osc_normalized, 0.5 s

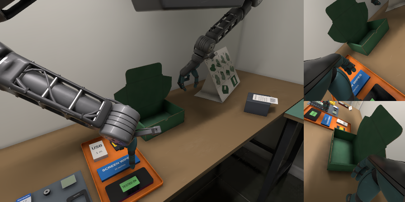R 165 -197 157, -8 -16 -98, 43 88 -18, 42, tips 14 18 124, 23 75 125, 7 75 125, -10 40 66. L -47 256 104, 1 -1 -100, -95 32 -1, 78, tips 15 -1 124, 23 -93 126, 6 -94 125, -10 -40 66. Base. Camera -444 401 513, 76 -45 -46, -53 -85 -4

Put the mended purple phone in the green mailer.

[0.000, 0.000, 0.000, 0.000, 0.000, 0.000, 0.12, 0.000, 0.000, 0.000, 0.000, 0.000, 0.000, 0.000, 0.000, 0.000, 0.000, 0.000, 0.000, -0.246, 0.162, -0.065, -0.001, 0.008, 0.488, -0.86, 0.000, 0.034, 0.000, 0.000, -0.034, 0.000, 0.000, -0.026, 0.000, 0.000, 0.000, 0.000, 0.000, 0.000, 0.000]
